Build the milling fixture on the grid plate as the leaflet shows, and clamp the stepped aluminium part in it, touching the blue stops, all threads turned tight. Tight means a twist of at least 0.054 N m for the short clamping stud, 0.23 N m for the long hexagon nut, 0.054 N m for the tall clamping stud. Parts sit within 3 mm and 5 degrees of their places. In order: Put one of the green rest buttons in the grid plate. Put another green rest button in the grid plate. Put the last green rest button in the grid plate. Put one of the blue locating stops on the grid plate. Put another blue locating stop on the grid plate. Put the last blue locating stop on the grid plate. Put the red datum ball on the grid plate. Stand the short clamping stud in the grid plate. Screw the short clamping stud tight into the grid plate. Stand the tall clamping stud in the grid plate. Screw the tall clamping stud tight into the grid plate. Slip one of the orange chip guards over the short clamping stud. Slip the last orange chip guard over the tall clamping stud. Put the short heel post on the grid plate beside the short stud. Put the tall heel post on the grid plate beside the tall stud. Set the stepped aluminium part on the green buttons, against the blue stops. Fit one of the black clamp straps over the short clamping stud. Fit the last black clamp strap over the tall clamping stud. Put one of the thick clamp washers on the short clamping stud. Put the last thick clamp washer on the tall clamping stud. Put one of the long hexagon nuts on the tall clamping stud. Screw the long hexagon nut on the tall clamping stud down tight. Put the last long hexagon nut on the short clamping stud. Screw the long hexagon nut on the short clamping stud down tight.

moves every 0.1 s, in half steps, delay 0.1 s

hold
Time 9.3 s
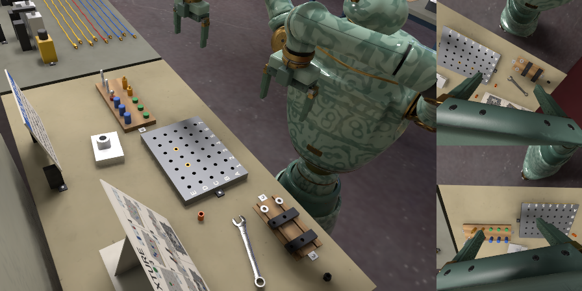C544 R490626504500600499574500432110e541569556 L553620414499600500573501432110e618574383

Re493508506
hold
Re495498505 Le500496498
R502500500e493492506 L502500500e502492498
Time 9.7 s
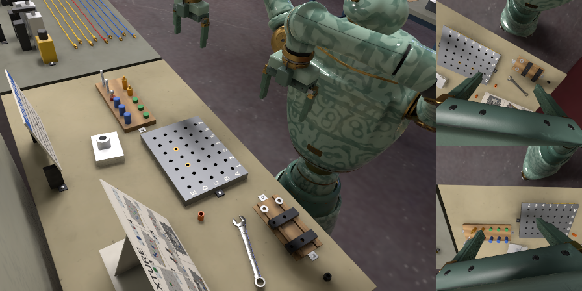C544 R489626504500600499574499432110e540570557 L552620414500600500574500432110e617574383

Re491488508 Le502490498
Re491486508 L502502502e499490496
Re489484508 Le500486498
Re489484508 Le500484498
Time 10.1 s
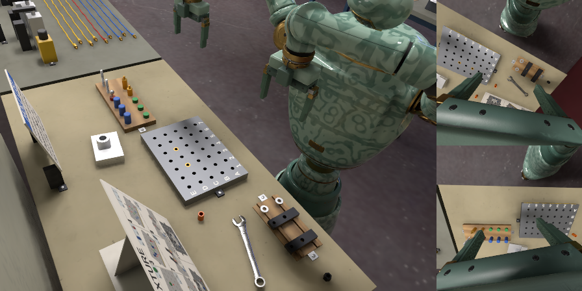C544 R490626504500600499573500432110e538567558 L552620414500600500574500432110e618571382

Re487482509 Le499484496
Re486480509 L502502500e499482496
Re486478509 Le500480498
Re486478509 Le500480498
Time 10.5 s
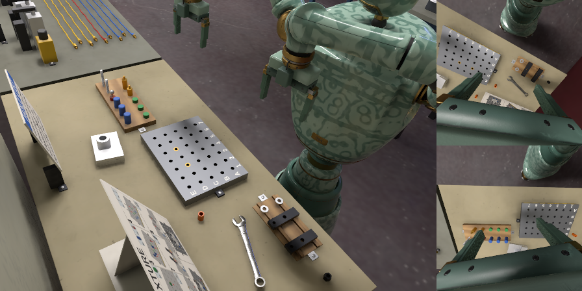C544 R490626504500600499573500432110e535562560 L553620414500600500574500432110e618567381

Re486480509 Le500480498
Re485480507 Le500480498
R502500500e487480507 Le500482498
Re487480507 Le500482498
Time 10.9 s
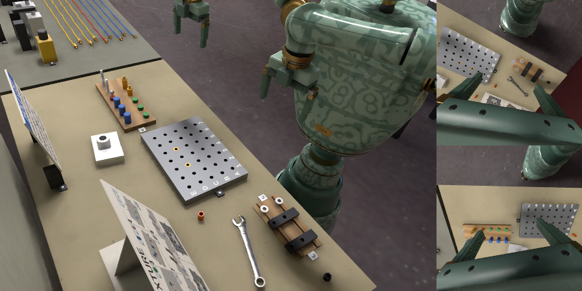C544 R490627504500600499573500432110e532558562 L552620414499600500574501432110e617563381

Re487482507 L502498502e500482498
Re487482507 Le500482498
R502498500e487482505 Le498480498
Re487482505 Le498480500
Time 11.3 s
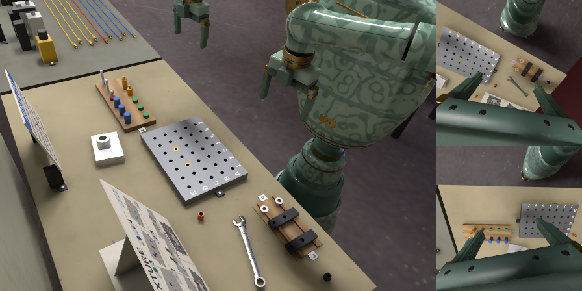C544 R490627504500600499573500432110e529553563 L553620414499600500574501432110e617559381

Re489484504 Le498482500
Re491486504 Le498486500
R500498500e493490504 L502498500e500488500
R500496500e495492503 Le500490500
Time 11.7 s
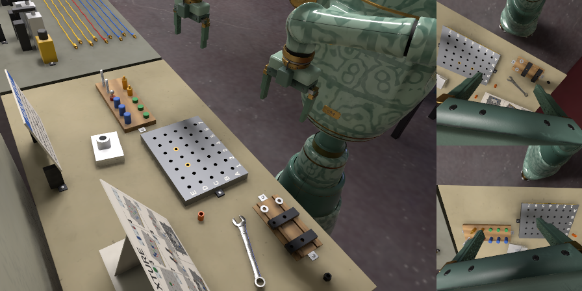C544 R490627504500600499573500432110e526551563 L553620414499600500574501432110e617555381

Re496492503 Le500492500
hold
Re498496502 Le500496500
hold
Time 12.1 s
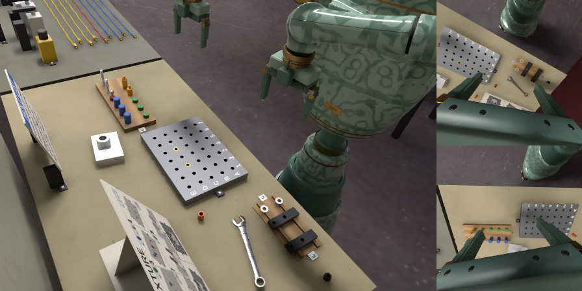C544 R490627504500600499573500432110e526550563 L553620414499600500574501432110e616554381

hold
hold
hold
hold
B502495499
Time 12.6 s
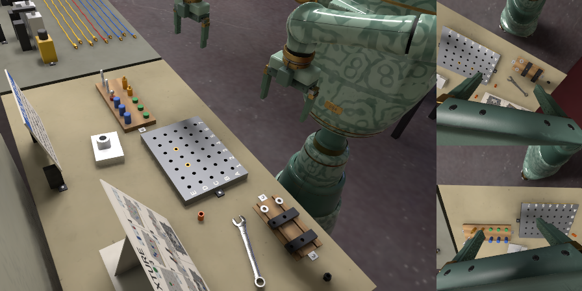C544 R490626504500600499573500432110e525550563 L553620414499600500574501432110e616554381

B507486498
B512476497
L491500504 B515466496
B519458495
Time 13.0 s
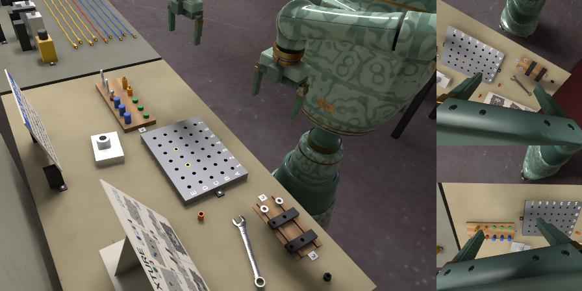C544 R480626508500600499573500431110e516549568 L542620418499600500573501432110e605554384

B523451494
B525446493
B526442492
B527440492
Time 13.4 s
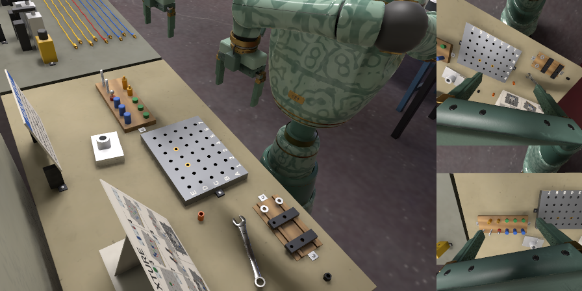C544 R453626521500600499571500429110e493549578 L512620429499600500571501430110e579554393

B527441492
B526443493
B524447493
B522452494
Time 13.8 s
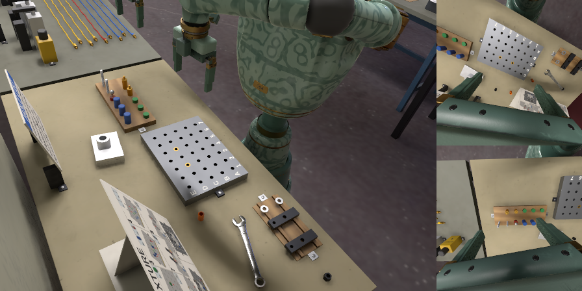C544 R431627532500600499570499428110e470549590 L489620440500600500570501429110e551554403

B519460495
B515468496
B510478497
B505488498
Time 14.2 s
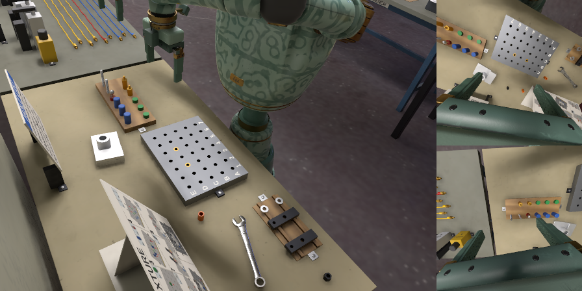C544 R416627540500600499569499427110e456550597 L473620446500600500569500428110e535554409

hold
hold
hold
hold
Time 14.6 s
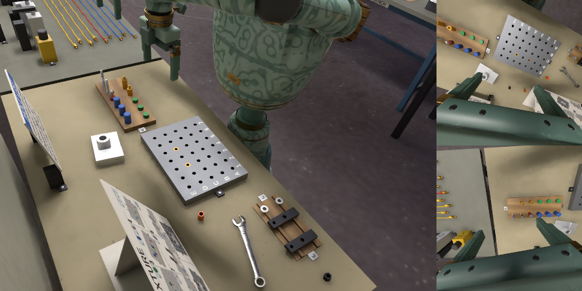C544 R416626540500600499568500427110e455549598 L473620447499600500569501428110e534554409

hold
hold
hold
hold
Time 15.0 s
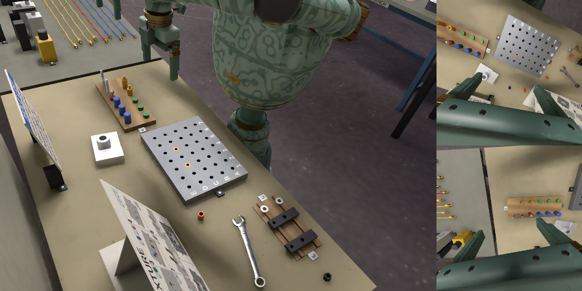C544 R416626540500600499568500427110e455549598 L472620447499600500569501428110e534554409

B501509500
B503522499
B503529498
B503527499
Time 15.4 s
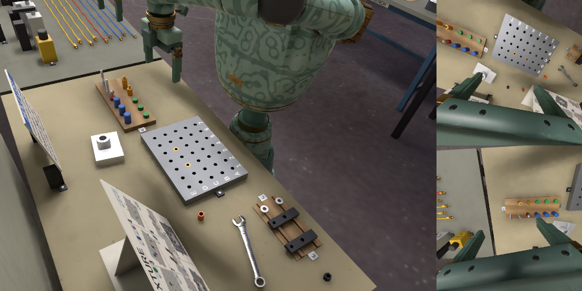C544 R420627535500600499568499427110e460550592 L477620441500600500569500427110e538554403

B502517500
hold
hold
hold
